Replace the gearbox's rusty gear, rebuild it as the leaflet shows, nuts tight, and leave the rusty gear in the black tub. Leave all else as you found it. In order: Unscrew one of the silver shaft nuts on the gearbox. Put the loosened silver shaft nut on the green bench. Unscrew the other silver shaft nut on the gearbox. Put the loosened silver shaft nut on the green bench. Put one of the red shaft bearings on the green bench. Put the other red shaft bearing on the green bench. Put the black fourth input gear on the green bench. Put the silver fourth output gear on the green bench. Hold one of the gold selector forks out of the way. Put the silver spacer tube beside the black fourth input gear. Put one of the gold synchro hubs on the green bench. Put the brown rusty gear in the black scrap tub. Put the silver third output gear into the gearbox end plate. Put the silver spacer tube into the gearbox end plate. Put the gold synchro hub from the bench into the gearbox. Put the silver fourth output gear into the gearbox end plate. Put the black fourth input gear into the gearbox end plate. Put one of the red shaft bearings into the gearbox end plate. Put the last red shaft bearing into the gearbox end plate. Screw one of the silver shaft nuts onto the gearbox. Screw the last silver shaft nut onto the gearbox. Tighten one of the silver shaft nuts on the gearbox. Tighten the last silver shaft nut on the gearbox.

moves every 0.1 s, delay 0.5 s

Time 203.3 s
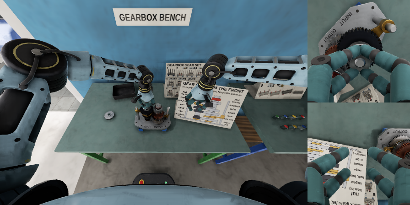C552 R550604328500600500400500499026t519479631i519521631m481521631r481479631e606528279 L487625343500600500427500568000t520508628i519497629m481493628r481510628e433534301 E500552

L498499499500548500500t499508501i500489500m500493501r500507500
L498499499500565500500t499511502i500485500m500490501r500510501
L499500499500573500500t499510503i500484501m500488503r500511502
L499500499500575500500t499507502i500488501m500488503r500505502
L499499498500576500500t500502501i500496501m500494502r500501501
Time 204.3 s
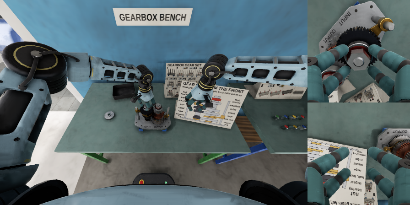C552 R550605327500600500400500499026t519479631i519521631m481521631r481479631e606528279 L487625343500600500436500577029t519522631i519477631m481478631r481522631e432536301 E500552

L499500499500576500500
L499499499500576500500
L499499498500576500500
L500499499500576500500
L499500499500576500500
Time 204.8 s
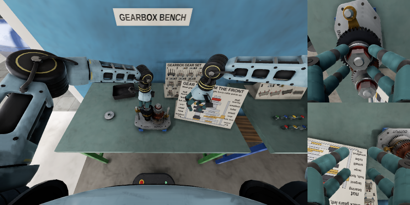C552 R550605327500600500400500499026t519479631i519521631m481521631r481479631e606528279 L487625343500600500532500595027t519521631i519479631m481478631r481521631e430540302 E500552

L499499499500577500500
L499500499500577499500e498504500
L499499498500577499500
L499499499500576500500
L499499499501576500500
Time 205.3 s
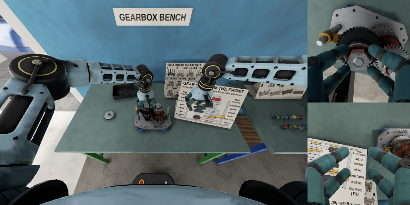C552 R550604327500600500400500499026t519479631i519521631m481521631r481479631e606528279 L487624343499600499597501524026t519521631i519479631m481478631r481521631e428542302 E500552

L499500499501576500500
L500500499500576500500
L500500499500576500500t500496501i500506500m500506500r500496501
L499499499500576500500
L499499498500566500500t500495500i500506500r500496500
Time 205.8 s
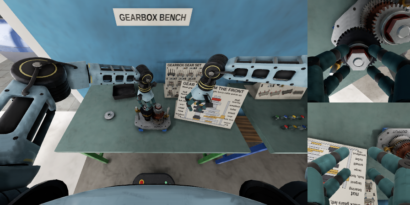C552 R550605327500600500400500499026t519479631i519521631m481521631r481479631e606528279 L487625343500600500571500430026t519521631i519479631m481478631r481521631e427545302 E500552

L499500498500546500500t500494500i500506500m500506500r500494500
Lt500494500i500506500m500506500r500494500
Lt500495500i500506500m500506500
Lt500494500i500506500m500506500r500494500
Lt500496500i500506500m500501500r500494500
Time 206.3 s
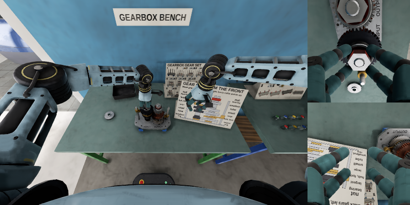C552 R550605327500600500400500499026t519479631i519521631m481521631r481479631e606528279 L487625343500600500479500402019t519518632i519483631m481483631r481518632e426547302 E500552

L499499499t500499499i500507499m500500499r500493499
Lr500492499
L499499499500490500500t500495498i500507497m500508497r500493497
L499499499500469500500t500487495i500517491m500519492r500483491e502497500
L499499499500448500500t500481492i500526485m500527487r500474485
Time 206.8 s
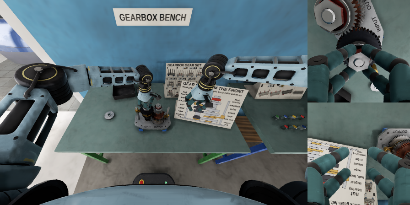C552 R550605327500600500400500499026t519479631i519521631m481521631r481479631e606528279 L487625343500600500451500413006t519511632i519489632m481488632r481513632e426548302 E500552

L499499499500433500500i500526485m500525487
L500499499500427500500t499485493i500524486m500522489r500478488
L500498498500425500500t498487493i500523487m500520489e504493500
L500498498500424500500
L500498498500424500500t498487494m500519490r500479489
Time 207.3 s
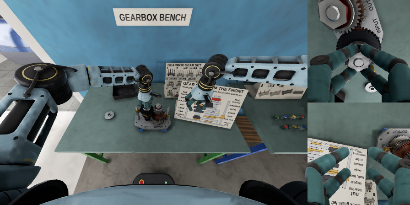C552 R550605327500600500400500499026t519479631i519521631m481521631r481479631e606528279 L487625343500600500465500406000t519508631i519492632m481491631r481509631e426548302 E500552

L500498498501424500500i500522487r500480489
L500499498501424500500
L500499499501424500500
L500499499500424500500
L500498499500424499500e504493500
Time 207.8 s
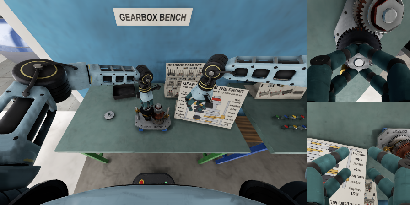C552 R550604327500600500400500499026t519479631i519521631m481521631r481479631e606528279 L487625343500600499557500417000t520507630i519493631m481492631r481508631e427546302 E500552

L500499499500423499500
L500499499500423500500
L500499499500424500500
L500499499500424500500
L500499499500424500500
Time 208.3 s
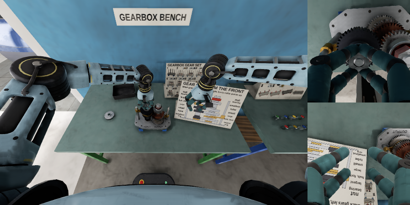C552 R550604327500600500400500499026t519479631i519521631m481521631r481479631e606528279 L487625343500600500600500503000t520507630i519493631m481492631r481508631e428544302 E500552

L500499499500424500500e507490499
L500499499500424500500
L500499499500424500500
L500499499500424500500t498488494i501522488m501518490r501481490
L499499499500424500500
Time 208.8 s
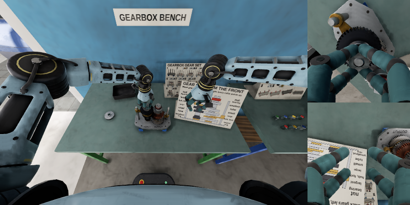C552 R550605327500600500400500499026t519479631i519521631m481521631r481479631e606528279 L487625343500600500559500581000t520507630i519493631m481492631r481508631e429541302 E500552

L499499499500424500500
L499499499500423500500
L499499499500423500500
L499499499500433500500t499493497i501513494m501510495r501489495
L499499499500453500500t500499500i500501500m500501500r500499500
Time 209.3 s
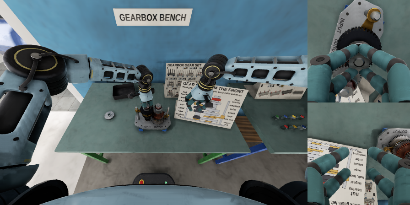C552 R550605327500600500400500499026t519479631i519521631m481521631r481479631e606528279 L487625343500600500454500589000t520507630i519493631m481492631r481508631e431537302 E500552

L499499499500484500500t500502500i500498500m500498500r500502500
L499499499500520500500t500504500i500496500m500496500r500504500
L499500499500548500500t499509499i500490499m500491499r500509499
L499499499500565500500t499514500i500486499m500486500r500513499
L499500499500573500500t498514500i500486499m500486500r500513499
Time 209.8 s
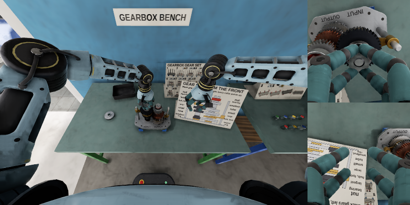C552 R550605327500600500400500499026t519479631i519521631m481521631r481479631e606528279 L487625343500600500401500512000t520507631i519492631m481492631r481508631e434534301 E500552

L499499499500575500500t498512500i500493500m500489500r500506500e495509501
L499500498500576500500t499502500i500499500m500498500r500501500
L499499498500576500500t500497500i500502500m500502500
L499499498500577500500m500504500
L499499499500577500500
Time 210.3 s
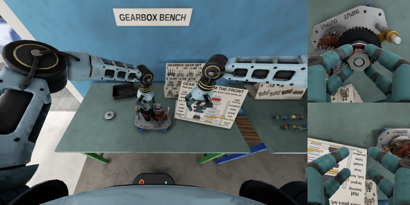C552 R550605327500600500400500499026t519479631i519521631m481521631r481479631e606528279 L487624343500600500411500546021t519518631i519482631m481482631r481519631e433535301 E500552

L499500499500576500500i500501500
L499500499501576500500
L499500499500576500500
L499499499500576500500e497506500
L500499499500577500500
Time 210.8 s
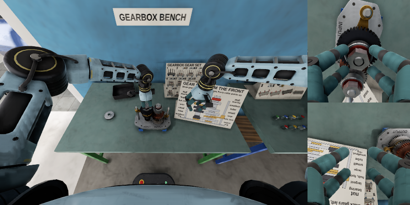C552 R550604327500600500400500499026t519479631i519521631m481521631r481479631e606528279 L487624343500600500492500600027t518522631i519478631m481478631r481522631e430538302 E500552

L499499498500577500500
L499500498500577500500
L499499499500576500500
L499500499500576500500
L499499499500576500500e498505500
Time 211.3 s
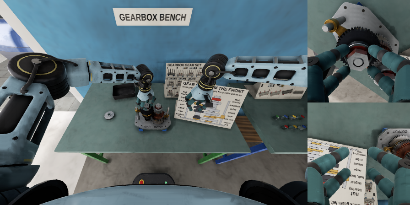C552 R550604327500600500400500499026t519479631i519521631m481521631r481479631e606528279 L487624343500600500580501560026t518521631i519479631m481479631r481522631e429542302 E500552

L499500499500576500500
L499500499500576500500
L500500499500576500500
L499499499500577500500
L499499498500577500500t500496500i500505500m500504500r500496500
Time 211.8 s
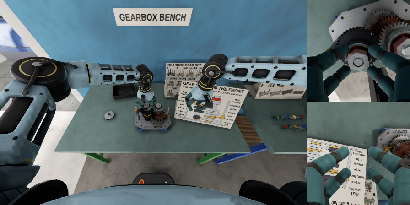C552 R550604327500600500400500499026t519479631i519521631m481521631r481479631e606528279 L487624343499600500593501464026t518521631i519479631m481479631r481522631e428544302 E500552

L499499498500577500500
L499500499500566500500i500505500e500503500
L499500499500545500500t500496500i500505500m500504500r500496500
Lt500496500i500505500m500504500r500496500
Li500505500m500504500
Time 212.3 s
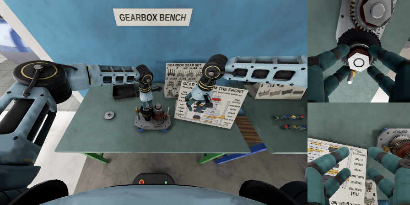C552 R550605327500600500400500499026t519479631i519521631m481521631r481479631e606528279 L487625343500600500529500404026t518521631i519479631m481479631r481522631e427546302 E500552

Lt500496500i500505500m500504500r500496500
Lt500496500i500505500m500504500r500496500
Lt500496500i500505500m500504500
L499499499500490500500t500501500i500505499m500504500r500496500
L499499499500469500500i500506499m500499500r500495500
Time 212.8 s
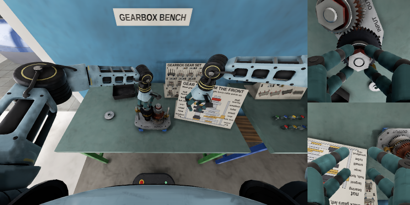C552 R550605327500600500400500499026t519479631i519521631m481521631r481479631e606528279 L487624343500600500452500412012t518515631i519486631m481485631r481516631e426547302 E500552

L499499499500448500500
L499499499500433500500r500495500
L499500498500427499500r500494499
L499500498500425499500i500504499r500493499e502495500
L499500498500424499500t500499500i500504498m500502499r500495498
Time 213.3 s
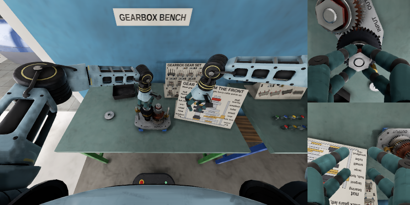C552 R550605327500600500400500499026t519479631i519521631m481521631r481479631e606528279 L487624343500600500455500411006t518512631i519490632m481488631r481513631e426547302 E500552

L499500499500424500500t500494497i500513494m500511496r500488494
L499500499500424500500t500489495i500520489m500518492r500481490
L499499499500424500500t500487494i500523487m500521490r500478488
L500499498500424500500t500489496i500522488m500518491r500478488e504495500
L500499498500424500500t500490496r500479489
